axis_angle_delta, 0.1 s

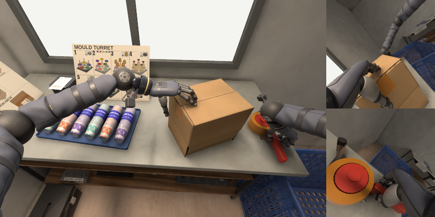R 535 -461 812, -1 -3 -100, 5 -100 3, 16, tips 17 31 124, 21 63 125, 5 62 125, -12 60 122, -27 60 109. L 524 -34 990, 1 -49 -87, -11 86 -49, 96, tips 15 10 124, 21 -100 126, 4 -103 126, -13 -105 121, -28 -102 103. Base. Head 4 46. Camera 129 5 1391, 70 4 -72, 6 -100 0

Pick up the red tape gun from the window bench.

right position: 0.9 -1.4 0.2; rotation: -0.06 0.05 1.00 9.0; gripper: 0.1; thumb: 0.0 3.0 -1.3; index: -0.1 -1.6 -0.5; middle: 0.0 -0.9 -0.4; ring: 0.0 -0.4 -0.1; little: 0.0 0.0 0.0
left position: 0.0 0.2 -1.1; rotation: 0.94 0.33 -0.07 2.1; gripper: 8.1; thumb: 0.0 0.0 0.0; index: 0.1 0.8 0.1; middle: 0.0 1.1 0.1; ring: 0.0 0.0 0.0; little: 0.0 -0.1 0.0
base: 0.0 0.0 0.0
